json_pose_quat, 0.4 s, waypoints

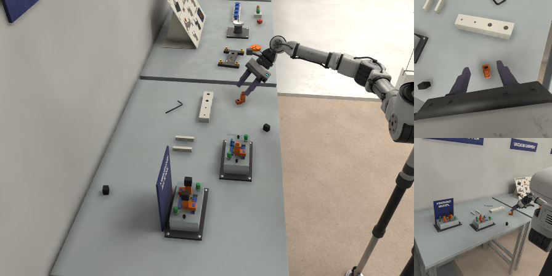R 774 -375 72, 54 38 -75, 58 -82 0, 60. Base. Camera 646 992 952, 15 -75 -64, -98 -20 0
{"arm": {"position": [0.774, -0.375, 0.072], "rotation": [0.106, -0.892, -0.284, -0.336], "gripper": 0.060}, "base": [0.000, 0.000, 0.000]}

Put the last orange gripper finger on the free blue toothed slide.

{"arm": {"position": [0.773, -0.379, 0.037], "rotation": [0.113, -0.886, -0.302, -0.334], "gripper": 0.035}}
